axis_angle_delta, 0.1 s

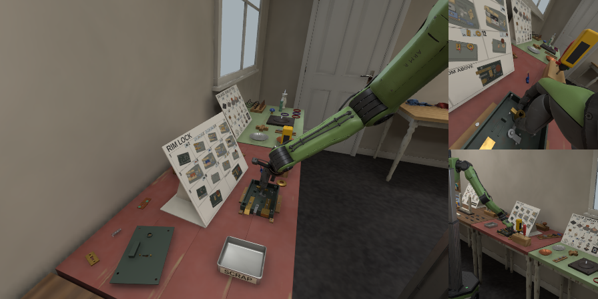R 197 -559 29, 14 -7 -99, -49 -87 -1, 13, tips 16 31 124, 24 60 126, 6 58 125, -10 43 56. Base. Camera 557 70 550, -25 -85 -45, -96 27 3

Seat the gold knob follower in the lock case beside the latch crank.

position: 0.0 0.0 -0.1; rotation: 0.41 -0.71 0.57 0.1; gripper: 1.8; thumb: 0.0 -0.2 -0.1; index: 0.0 0.4 -0.1; middle: 0.0 0.4 0.0; ring: 0.0 0.0 0.0
base: 0.0 0.0 0.0
